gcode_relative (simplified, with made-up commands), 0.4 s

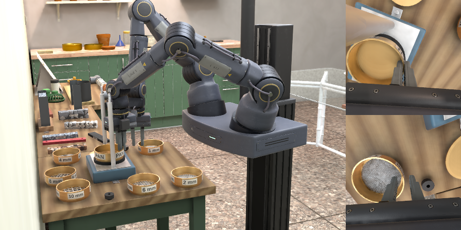R 340 -241 42, -1 0 -100, 89 -45 0, 24. L 467 -112 83, -1 0 -100, -100 -5 1, 3. Base. Camera 1042 1254 589, -49 -84 -25, -86 51 -2

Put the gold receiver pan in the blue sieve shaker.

T1 G91 G1 X-0.3 Y0.2 Z-10.0
T2 G91 G1 X0.1 Y0.2 Z-5.8 A0.0 B0.0 C0.0 S0.5
